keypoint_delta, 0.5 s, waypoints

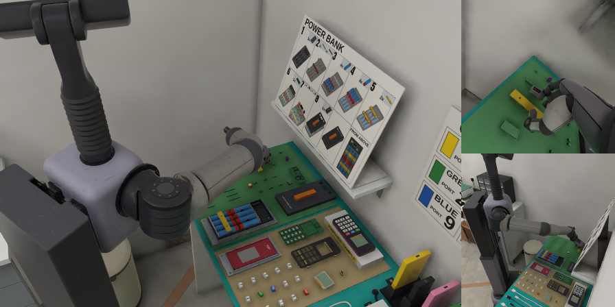R 93 1030 1088, -6 99 15, 94 1 34, 13, tips 14 22 90, 14 57 91, 6 37 62, -8 34 56. Base. Camera 1052, 0 67 74, 100 0 0

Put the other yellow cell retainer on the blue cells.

R499516505497500502505499505t500501500i500500500m500500500r500500499 B500500500
